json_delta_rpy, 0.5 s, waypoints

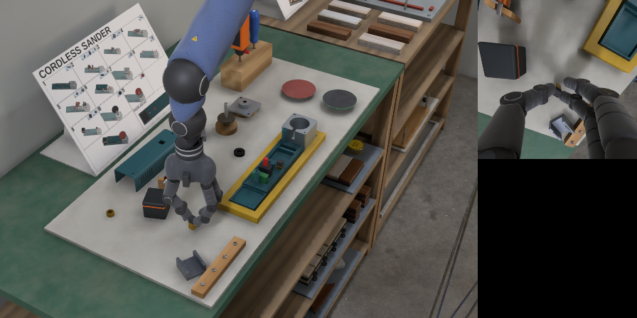R 767 57 58, 0 0 -100, -100 -5 0, 9, tips 0 -14 177, 15 20 178, -15 13 179. Base. Camera 438 1167 1158, 15 -76 -63, -98 -19 0

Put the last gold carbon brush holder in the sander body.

{"arm": {"position": {"x": -10.0, "y": -19.3, "z": 63.5}, "rotation": {"roll": 0.5, "pitch": 0.5, "yaw": 0.4}, "grip": 0.00, "thumb": {"thumb_x": 0.0, "thumb_y": 6.1, "thumb_z": -2.2}, "index": {"index_x": 0.0, "index_y": 0.5, "index_z": 0.0}, "middle": {"middle_x": 0.0, "middle_y": -10.9, "middle_z": -4.3}}}
